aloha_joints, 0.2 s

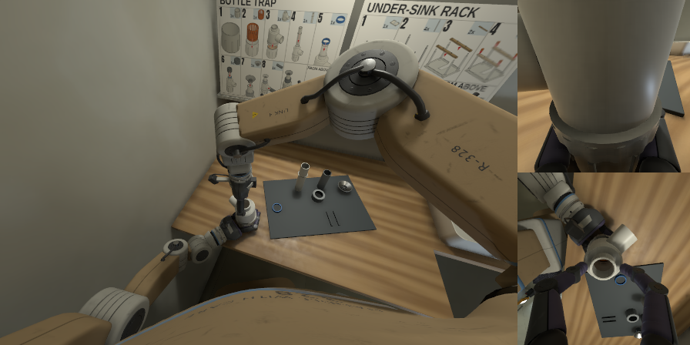R joints 102 -17 -121 72 -60 20 -166, 374 4 143, 0 0 -100, 98 -21 0, 48, tips 0 -33 146, 0 32 147. L joints 14 -1 -19 43 -45 24 69, 399 -37 26, 50 -86 -7, -86 -50 0, 0, tips 0 13 140, 0 -2 138. Torso joints 574. Base. Camera 93 -8 638, 63 -8 -77, -12 -99 0
[0.236, -0.019, -0.339, 0.746, -0.793, 0.418, 1.197, 0.00, 0.000, 0.013, 0.140, 0.000, -0.002, 0.138, 1.784, -0.301, -2.104, 1.263, -1.055, 0.356, -2.897, 0.38, 0.000, -0.033, 0.146, 0.000, 0.032, 0.147, 0.574, 0.000, 0.000, 0.000]

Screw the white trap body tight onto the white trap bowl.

[0.236, -0.019, -0.339, 0.747, -0.793, 0.417, 1.198, 0.00, 0.000, -0.002, 0.134, 0.000, 0.015, 0.130, 1.781, -0.299, -2.104, 1.268, -1.054, 0.351, -2.893, 0.27, 0.000, -0.023, 0.146, 0.000, 0.026, 0.147, 0.574, 0.000, 0.000, 0.000]
